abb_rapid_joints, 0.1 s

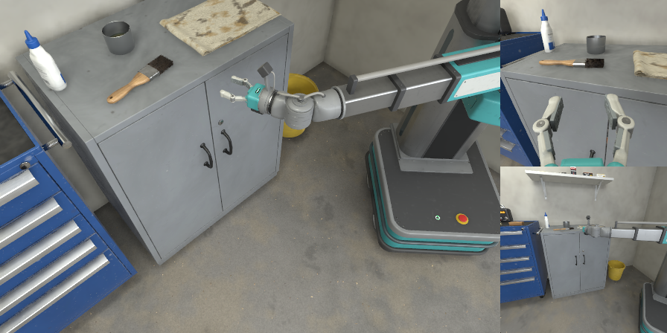R joints 70 124 124 -90 -44 -90, 217 -863 955, -41 -91 0, -91 41 0, 46. Torso joints 455. Camera 924 -767 1608, -57 -3 -82, -5 100 0
MoveAbsJ [70.1,124.3,124.3,-89.9,-44.2,-90.4], vmax, fine, tool0;
g_MoveTo 45.8;
Set_torso [455.4];

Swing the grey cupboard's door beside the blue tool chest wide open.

MoveAbsJ [70.2,124.5,124.5,-89.9,-44.2,-90.3], vmax, fine, tool0;
Set_torso [440.2];
